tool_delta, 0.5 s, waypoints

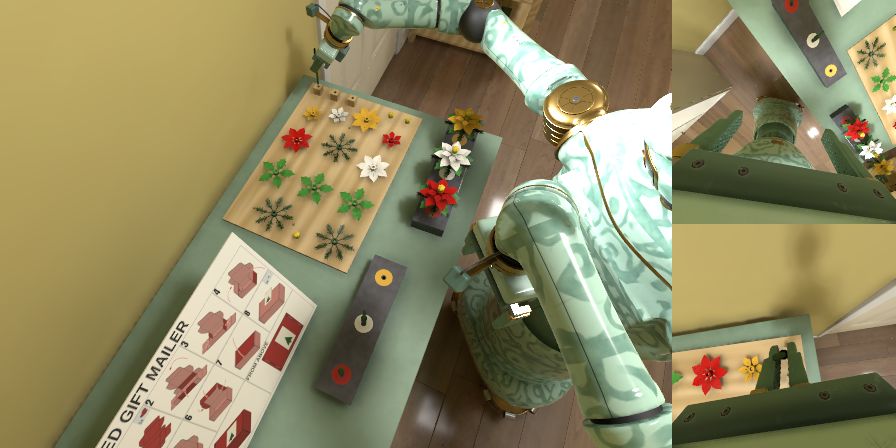R -86 843 918, -46 87 19, 37 -1 93, 11. L 202 625 210, 0 100 0, -24 0 97, 110. Base. Camera 1696, -3 89 45, 100 4 0

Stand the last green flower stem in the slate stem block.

R431383437524500458497 L500500500 B500500500
